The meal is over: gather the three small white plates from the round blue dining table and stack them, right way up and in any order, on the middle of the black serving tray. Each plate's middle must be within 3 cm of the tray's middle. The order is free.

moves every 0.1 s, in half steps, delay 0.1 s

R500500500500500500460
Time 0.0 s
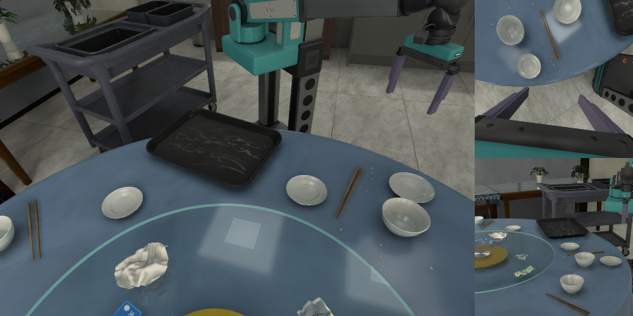C543 R622616427500600500455500589128e609551448

R496510493499498499460
R491524484496496496460
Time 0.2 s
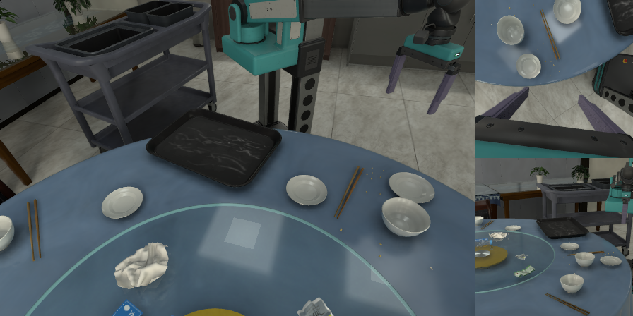C543 R622616427500600499454501589128e608552447

R487536477490490487500
R487542471484484480460
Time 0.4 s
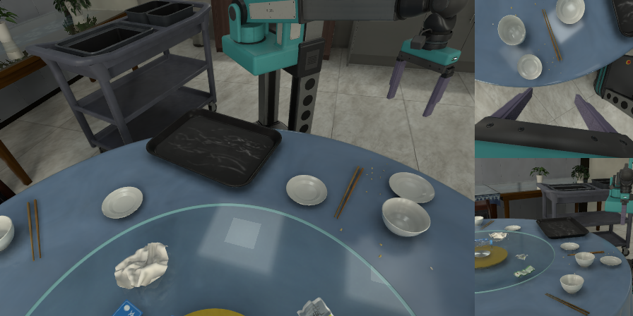C543 R621620424504600497451505587088e604555447

R488544470481480477460
R487544468480478475463
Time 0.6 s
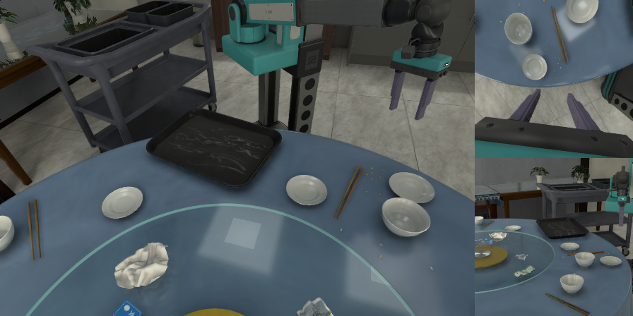C543 R619625421513599490446515583049e597560449

R490542469480478475500
R488542470478478477500
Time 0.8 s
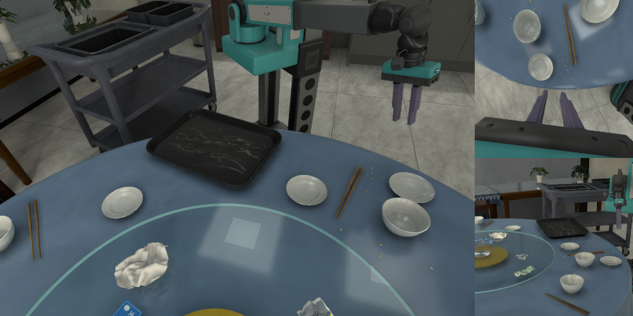C543 R618629418521597486442524578032e594563450

R488540470478478477500
R488542470480478475500
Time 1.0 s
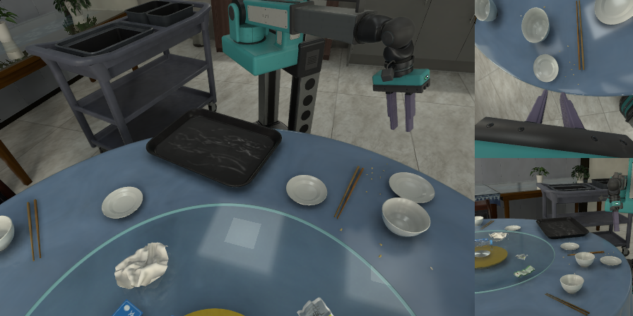C543 R617634414533592479438537569032e583572451

R488540470480478475500
R487540471480478475500
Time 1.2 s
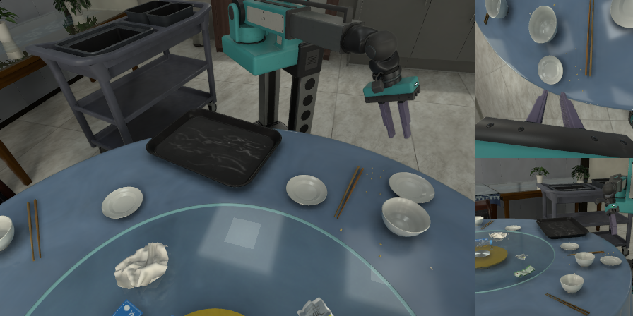C543 R616639411543587476436548561032e576579451

R488540473480478475500
R488540473480478475500
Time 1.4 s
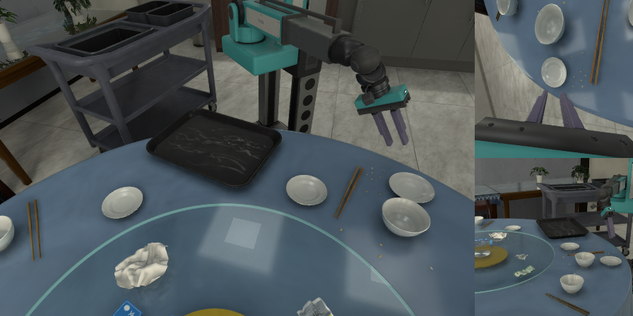C543 R614643408552581474437558551032e568587450

R488540473480480475500
R488538473480480475500
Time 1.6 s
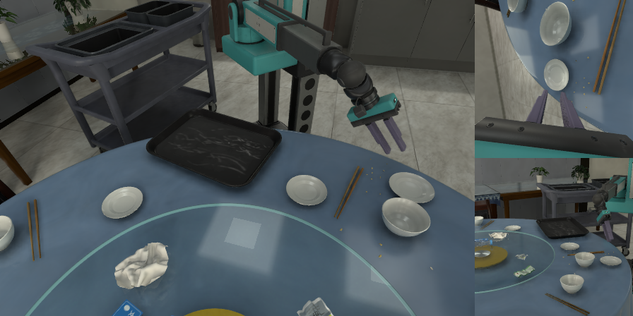C543 R614646406559576472438565544032e565591449

R487538474480478475500
R487538474480478475500
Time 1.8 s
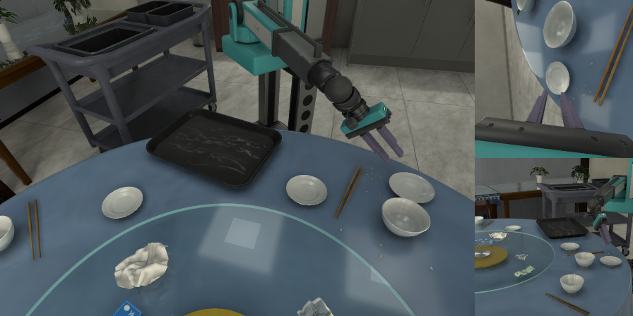C543 R612651403570566472442575532032e556603446

R485540475481480477500
R485542475482482481500
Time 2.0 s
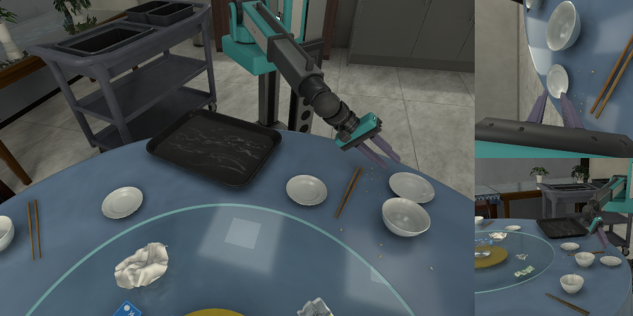C543 R611656400578557473447582522032e550612442

R485536478489488488500
R491524484
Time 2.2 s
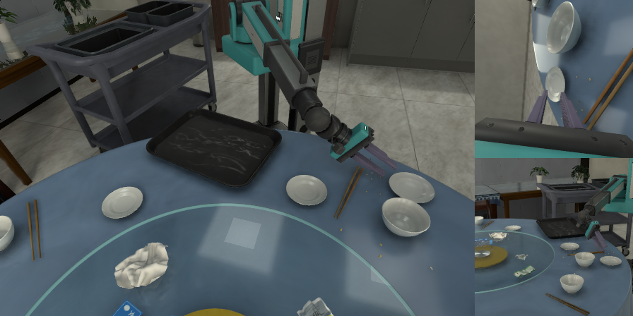C543 R609660397582552475451586516032e546619439

R496512493
R499504499500500500500
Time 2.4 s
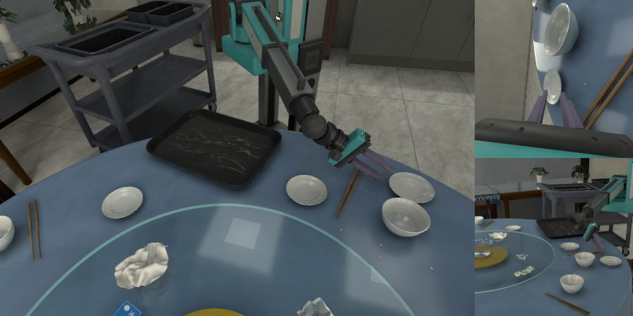C543 R608661396582551475451586515032e545621438

hold
hold
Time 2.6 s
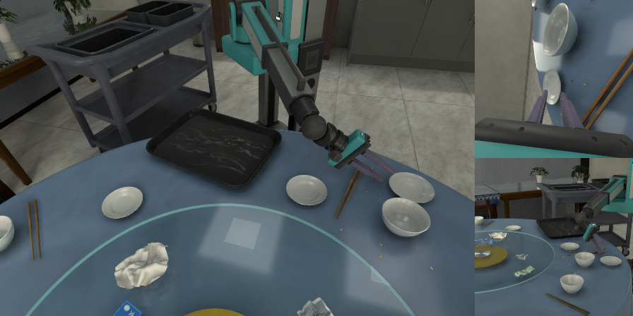C543 R608661396582551475451586515032e545621438

R500500500
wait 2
R510514496
R521526494
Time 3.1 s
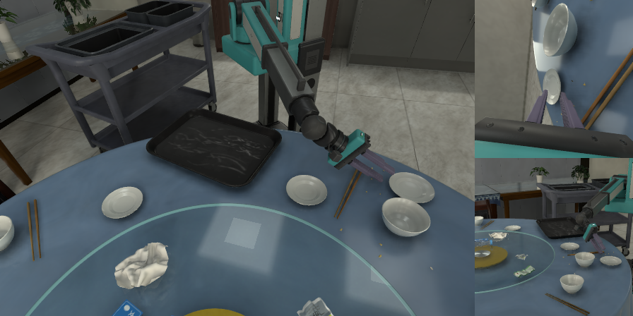C543 R608662396582551475451586515032e546622437

R530528491
R533520491
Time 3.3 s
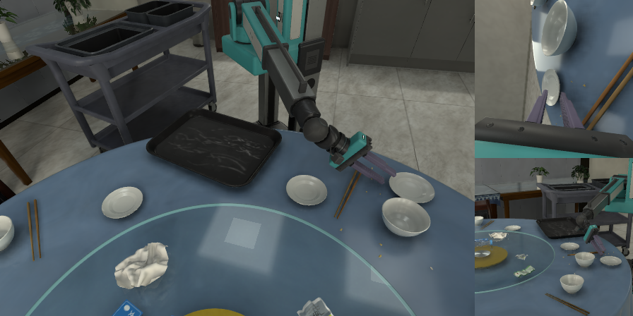C543 R611664396582551475451586515032e547623437

R527508491
R519502493
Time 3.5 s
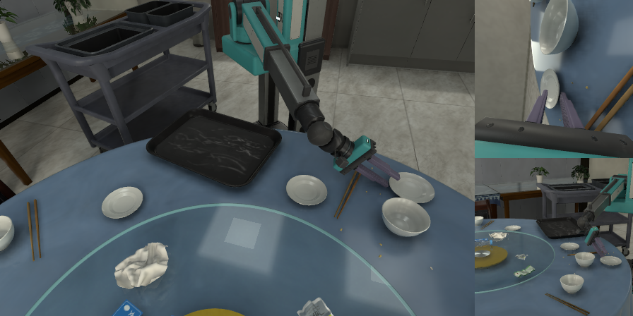C543 R615667394582551475451586515032e551626435

R511500498
hold
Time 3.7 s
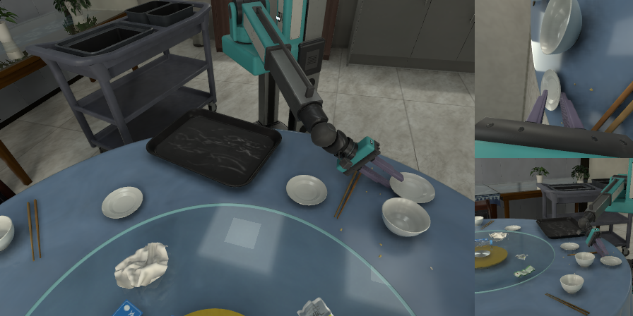C543 R616667394582551475451586515032e553626435

hold
R500500500500500500468
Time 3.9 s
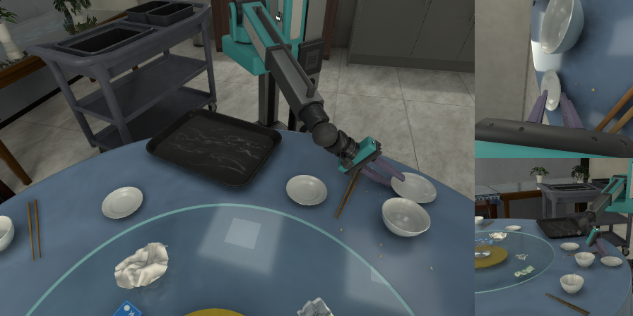C543 R617667394582552475451586515032e553626435

hold
hold
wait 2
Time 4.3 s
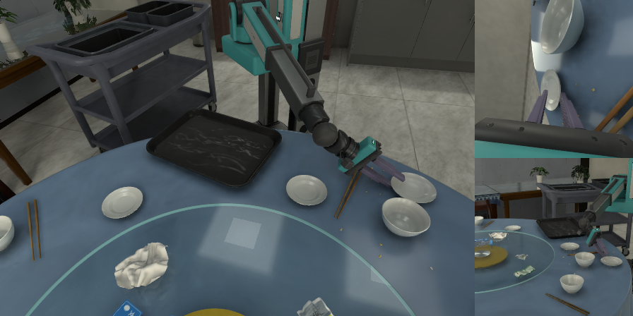C543 R617667394582552475451586515013e553626435

R500500500
hold
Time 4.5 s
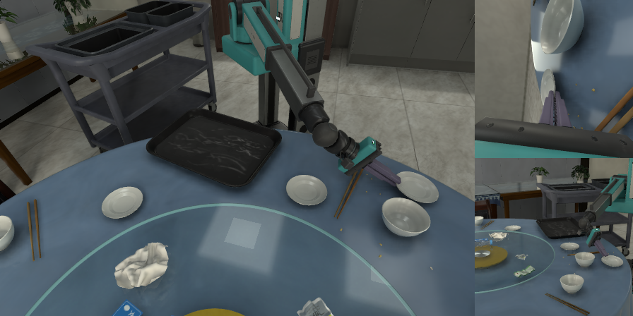C543 R617667394582551475451586515003e553626435

hold
R486486505
R467472512
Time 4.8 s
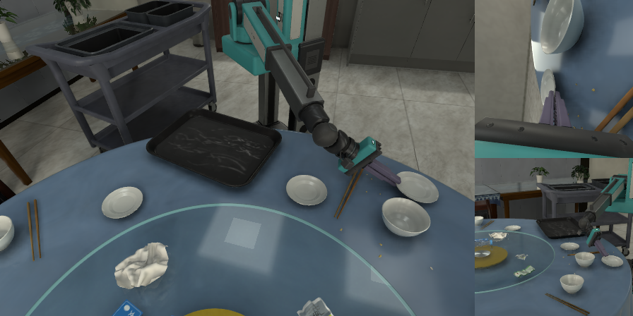C543 R617667394582551475451586515003e553626435

R440460524
R417458534
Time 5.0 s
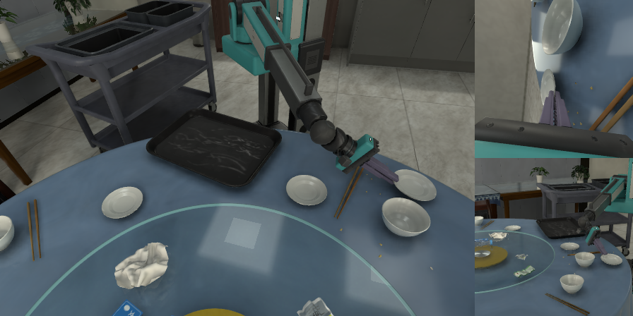C543 R612663396582552475451586515003e547621438

R403460539
R398466541
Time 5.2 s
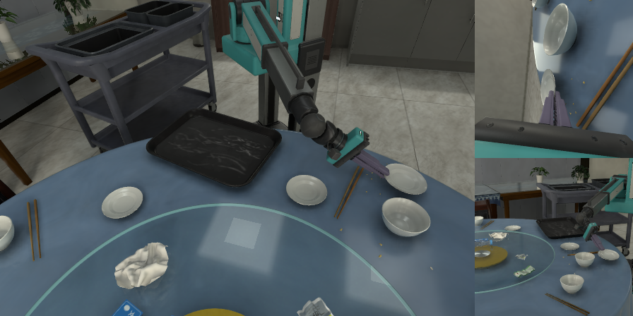C543 R602659400582552475451586515003e538617443

R397476542500500500500
R397484542
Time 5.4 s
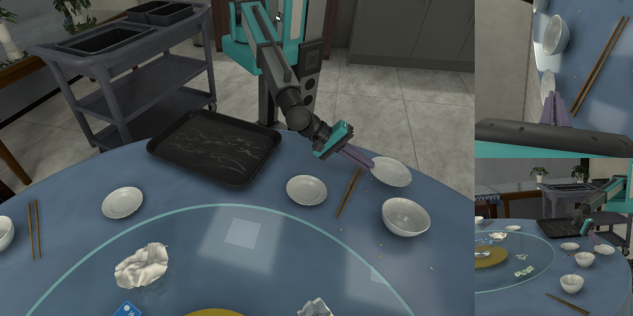C543 R591655404582552475451586515003e528615447

R397490542
R394494542501500501500
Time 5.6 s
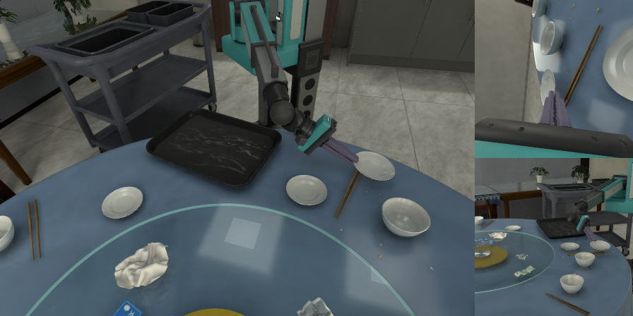C543 R580654409582551474451586515003e518614452

R394498542
R394498542
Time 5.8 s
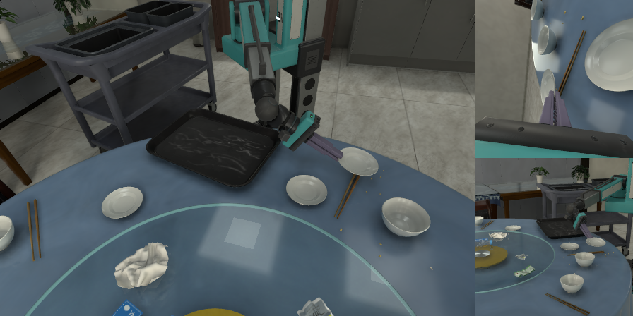C543 R569653413582552474450585516003e509613457

R394500542
R394500542500502503500
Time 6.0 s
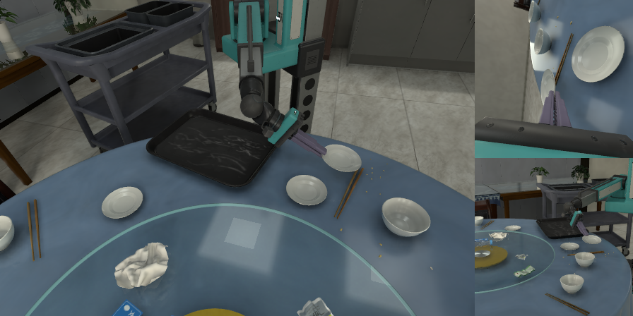C543 R557653418582552474450585516003e499613461

R395500541
R397500542
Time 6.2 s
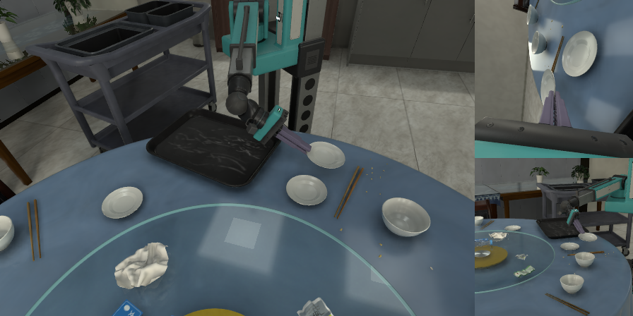C543 R549653421581552474450585516003e495612464

R394500542
R394500542
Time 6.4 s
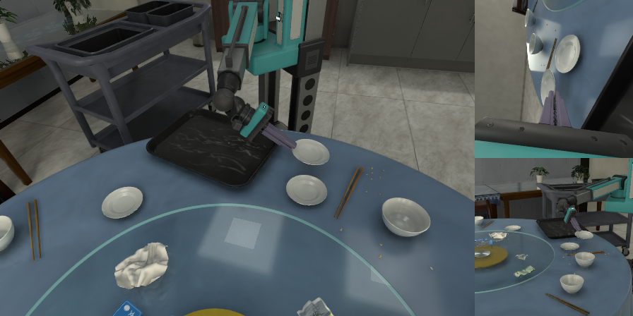C543 R538653425581553474450585516003e485612468

R394500542
R395502543
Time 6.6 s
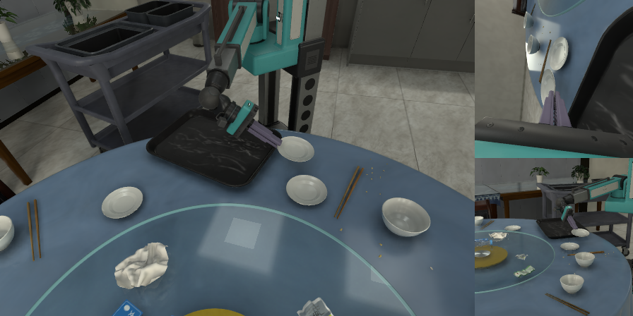C543 R523653431581553474450585516003e471612474

R395504543501502501500
R395504541
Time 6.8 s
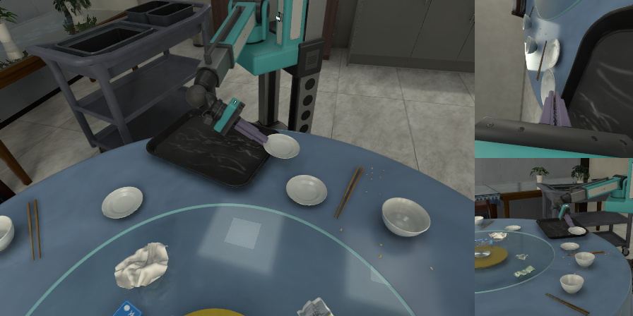C543 R512653436581553473450585516003e462612479

R395506541
R395510541
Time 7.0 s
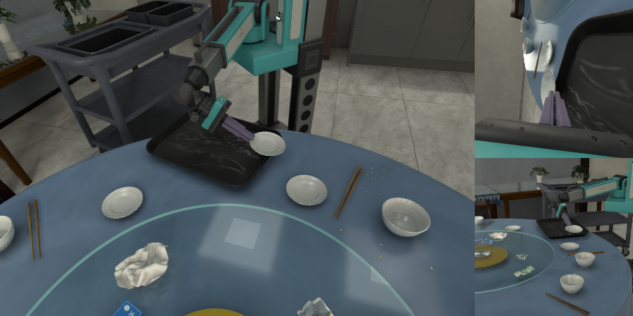C543 R501654440580553473449585517003e453613483

R394514542
R395516541
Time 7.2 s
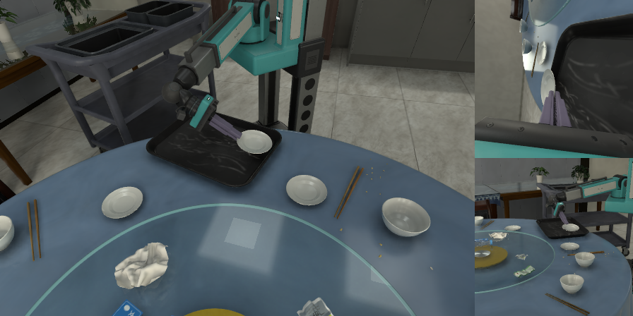C543 R490655445580553473450585517003e443614486

R395518541
R398520541501500501500
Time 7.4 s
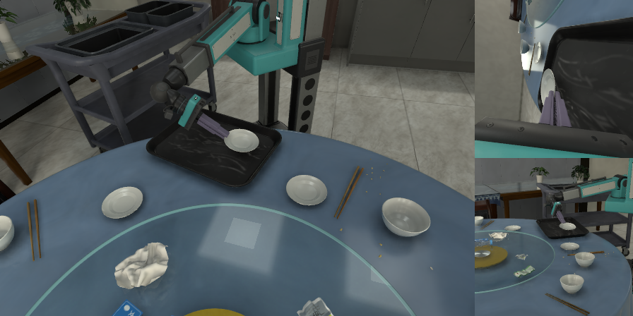C543 R478657449580553473450585517003e433615490

R408522537
R423522532
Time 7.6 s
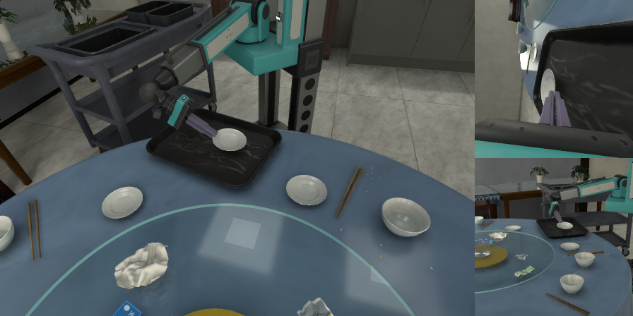C543 R468659454580554473449584517003e424617493

R448516521
R471508510
